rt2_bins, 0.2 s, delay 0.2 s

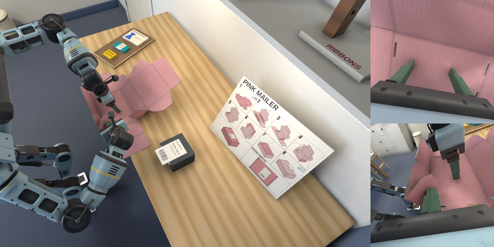R 437 -94 808, -14 85 -51, 98 17 2, 0. L 501 28 776, 22 1 -98, 3 -100 0, 84. Base. Camera 482 -763 1694, 26 48 -84, 88 -47 0

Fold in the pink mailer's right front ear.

0 126 129 127 128 128 128 255 128 128 128 128 128 128 59 128 128 128
